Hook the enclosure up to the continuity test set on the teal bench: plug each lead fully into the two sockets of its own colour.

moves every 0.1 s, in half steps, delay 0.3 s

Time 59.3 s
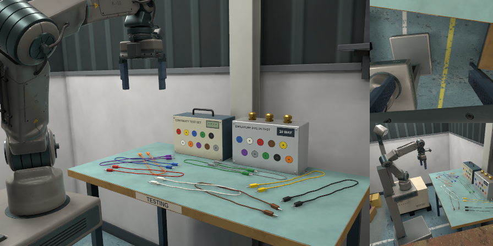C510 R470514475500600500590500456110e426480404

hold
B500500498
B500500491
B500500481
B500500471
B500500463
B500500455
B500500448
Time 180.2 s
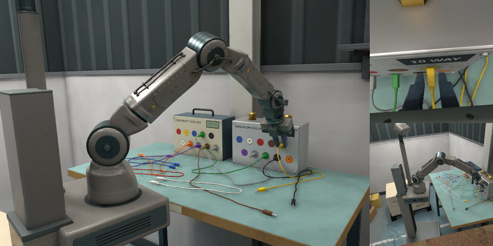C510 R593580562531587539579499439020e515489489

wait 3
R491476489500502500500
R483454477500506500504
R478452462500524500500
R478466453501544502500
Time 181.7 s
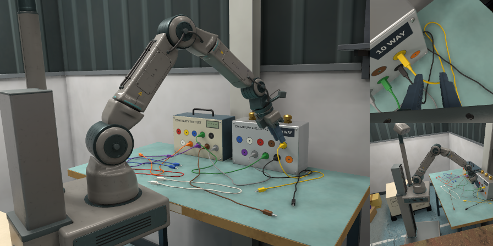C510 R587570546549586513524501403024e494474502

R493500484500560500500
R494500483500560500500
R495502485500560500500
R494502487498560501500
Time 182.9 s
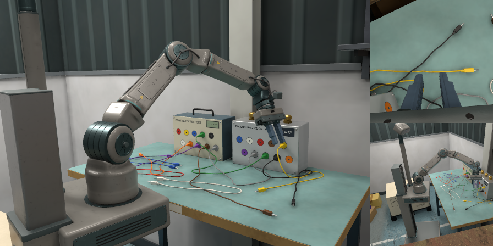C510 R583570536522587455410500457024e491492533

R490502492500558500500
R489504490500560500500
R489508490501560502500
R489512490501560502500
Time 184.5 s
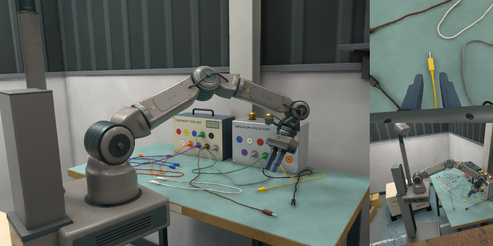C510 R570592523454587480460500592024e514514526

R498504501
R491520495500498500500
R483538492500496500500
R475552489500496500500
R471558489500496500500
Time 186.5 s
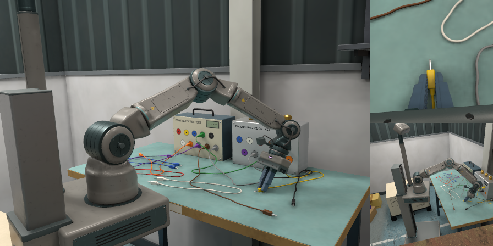C510 R563608520455587478456500590011e512516530

R490398531500452500500
R476406535498444501500
R467422539498440501500
R463438545500438500500
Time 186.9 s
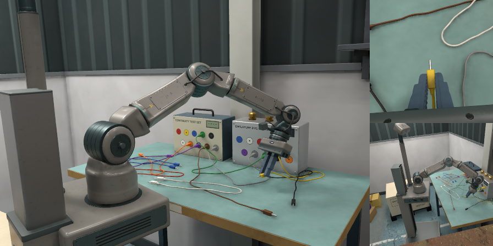C510 R565593523459587473445500583011e509509530

R459454550500440500500
R454466554500440500500
R450478560498438501500
R448488563498440501500
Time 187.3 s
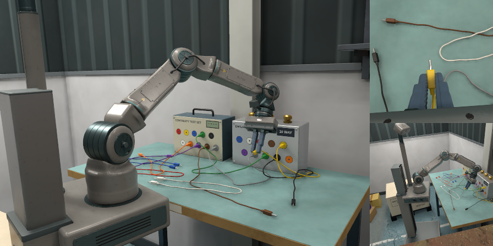C510 R559575532475587457414500551011e494496535

R445496567500440500500
R445498567500440500500
R443500568500440500500
R444500570500440500500e445470490
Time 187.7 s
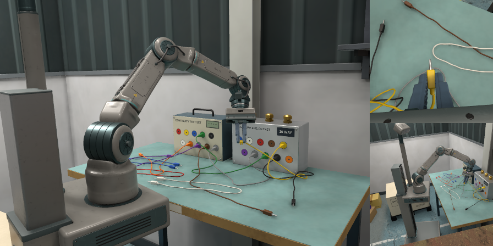C510 R547570544497586450400500507011e477487537

R444500570500440500500e450472486
R444500570501440502500e450478487
R443500572501438502500e453482488
R441500573500438500500e457482487
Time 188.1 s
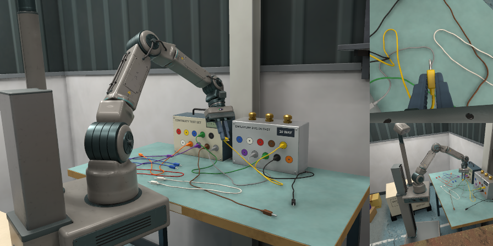C510 R535570559520586453408500461011e463481536

R441500573502440499500
R441500573502440499500
R441500573500440500500
R439500574500440500500
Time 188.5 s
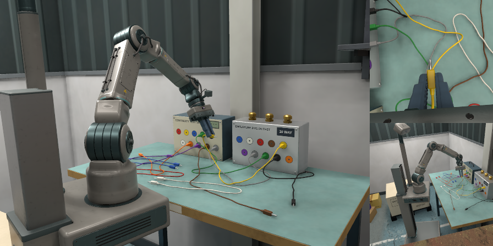C510 R522570575538586467435500424011e453476534

R440500576501440502500
R440500576501440502500
R444500576500438500500
R449500576500438500500
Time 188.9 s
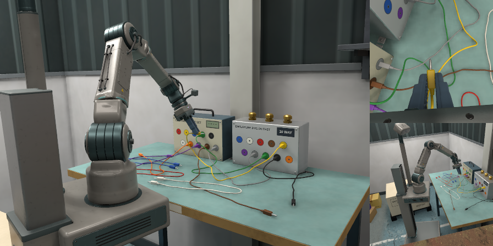C510 R508570591549586488476500403011e446474531

R456502577501440502500
R468502578501440502500
R480502582502438499500
R493504582502440499500
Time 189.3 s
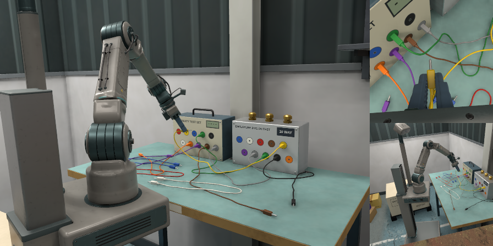C510 R495570607549586511523500403011e444473530

R503518578501446502500
R508536567501456502500
R507546541503474501500
R505544515
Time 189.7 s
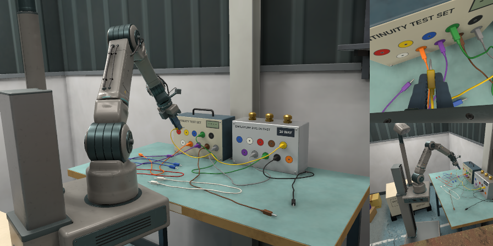C510 R490571625539586532564499423011e450475533

R503526501500498500500
hold
hold
hold
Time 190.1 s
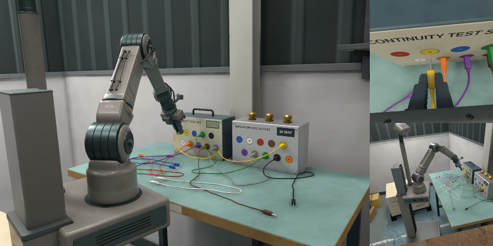C510 R491579635531586540579500438011e457482539

R504494505
R509492509
R511498510
R510504513
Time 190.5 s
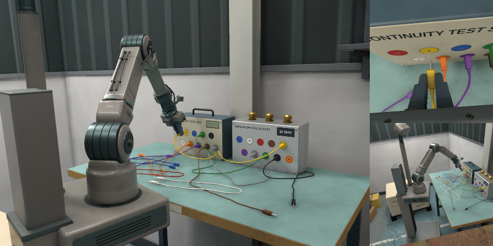C510 R491580634531586540579500439011e457482539

R510504513
R509502511
R507500506
hold
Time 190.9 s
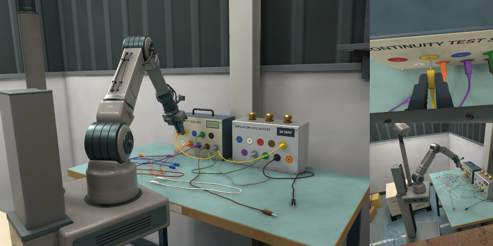C510 R493580637531587539579500439011e459484541

hold
R509500511
R515500519
R520500524
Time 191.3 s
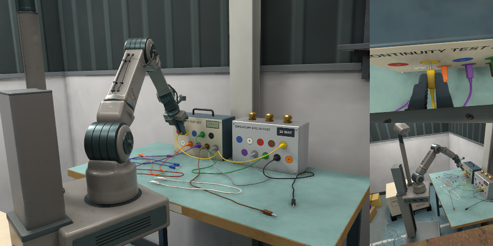C510 R494580638531587539579500439011e460485542

R520500524
hold
R515500518
hold
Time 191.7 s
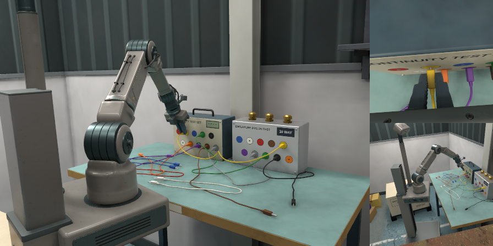C510 R495580640530587538579500438011e462487543

hold
R504500509
R497498499
R497498497
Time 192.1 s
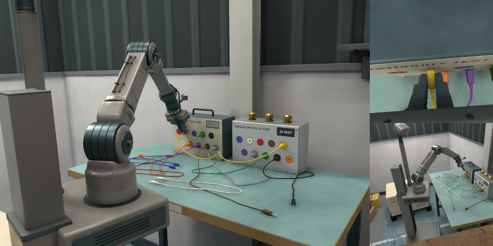C510 R496580641530588538579499438011e462488544

hold
R499498498
hold
R497498499500500500510
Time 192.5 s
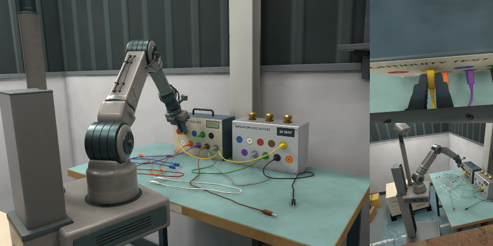C510 R496580641531587539579500439011e461487543

R497498499500500500509
R500498500
R503500501
hold
hold
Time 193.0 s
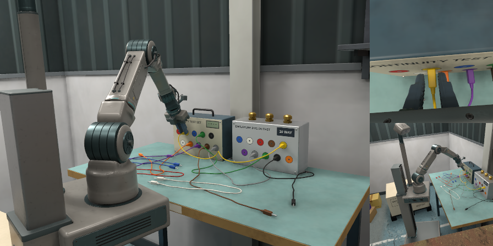C510 R495580640531587539579500439020e461487543

hold
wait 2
R493478490
R483458477500502500504
R470452463500510500500
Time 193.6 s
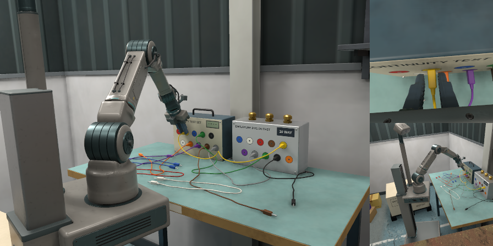C510 R495580641531587539579500439020e461487543

R465460452499522498500
R465478452499534498500
R469494457500544500500
R477500464500552500500
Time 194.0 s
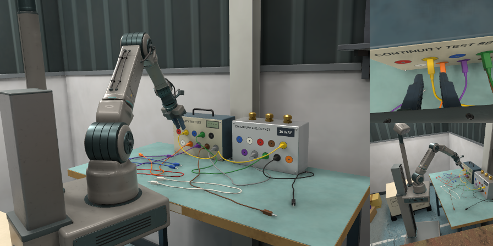C510 R491572635533587538575500434024e458481538

R484500470498554501500
R486500474498556501500
R488502475500556500500
R487502477499556498500e479522523
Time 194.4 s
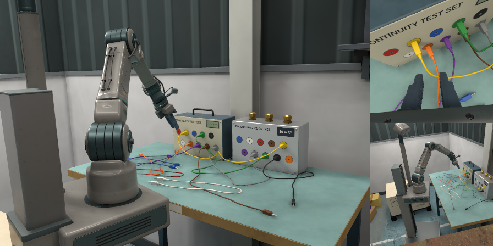C510 R485570625544586525549500413024e445477536

R487506475499556498500
R485514472500556500500
R479522468500556500500
R475536465500548500500
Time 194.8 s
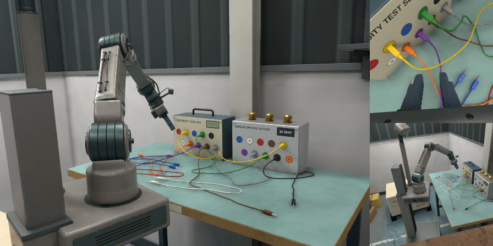C510 R482570620550586504508500400024e439481540

R475548465500538500500
R477560464500530500500
R482566466500522500500
R494562472498514501500
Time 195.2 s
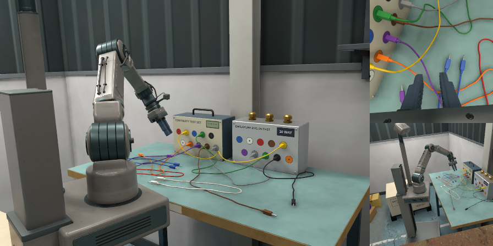C510 R478577613548586485470500405024e435487544

R504548480
R507526490500502500500
hold
hold
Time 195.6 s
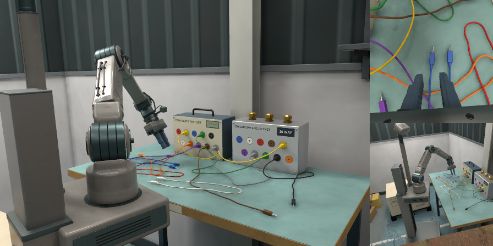C510 R475590606545586477456500410024e432491548

R513520494500508500500
R527540488500518500500
R539554484501522502500
R540556482501520502500
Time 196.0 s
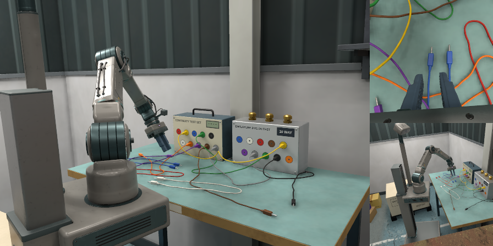C510 R476592606545586477455500411024e432492549

R530552484500512500500
R518542487
R507524492
hold
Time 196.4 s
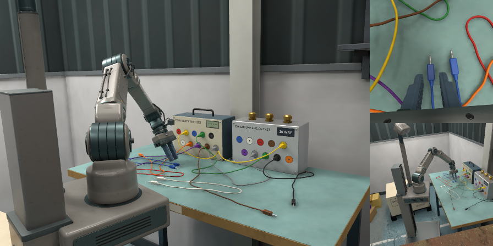C510 R484604602541586471442500418024e436499554

hold
R501504497500500500476
hold
hold
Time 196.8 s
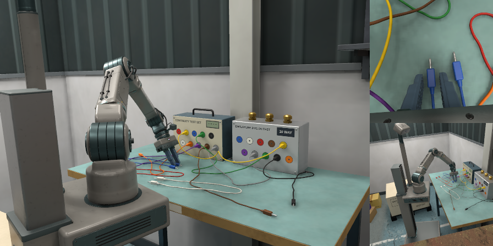C510 R486608601541586471442500419024e437502556

hold
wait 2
R494480507
R489454514
R489428518500496500500
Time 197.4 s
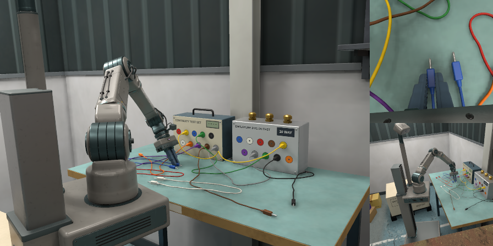C510 R485608601541586471442500419011e437502556

R494418520500490500500
R505420520500486500500
R515426519500480500500
R525420521500466500500
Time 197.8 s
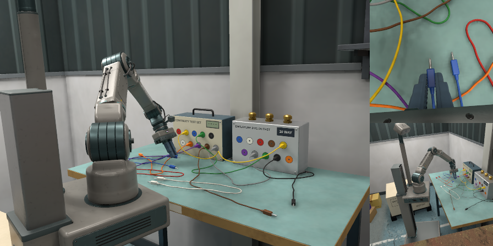C510 R484597604541587472443500417011e437498553

R529416526500452500500
R525430526500446500500
R522454523500444500500
R518474520500442500500
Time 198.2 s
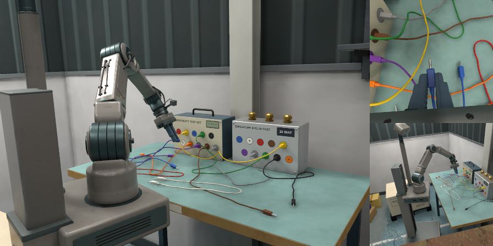C510 R487579609546587481462500407011e438489547

R513486518500442500500
R510492517500442500500
R511498519500442500500
R513500518502442499500
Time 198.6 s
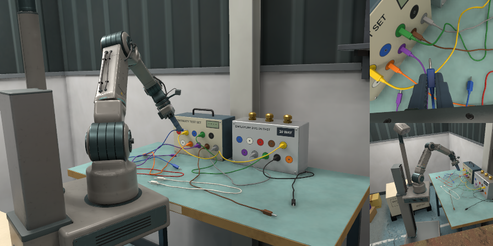C510 R491571614550587502505500400011e441480539

R514500520503442501500
R517498523501444502500
R524502529500446500500
R529520531500456500500
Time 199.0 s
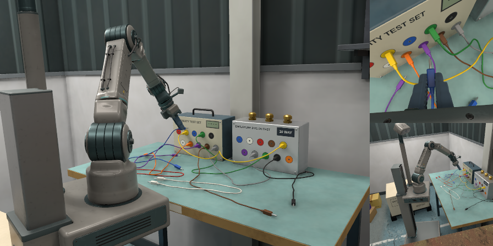C510 R494570618545586524547500412011e446475533

R529540531500468500500
R521546521500482500500
R509540509
R501522502
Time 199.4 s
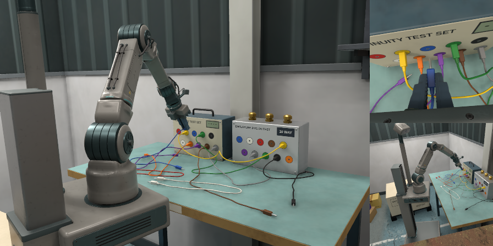C510 R499573625533586538575500434011e457475531

R500508500
hold
hold
R501498502
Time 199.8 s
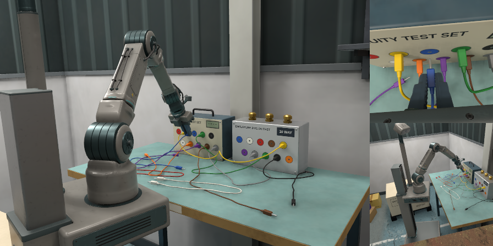C510 R501580627531586539579499439011e462479535

R505496506
R509500509
R512506512
R513504514
R509500511
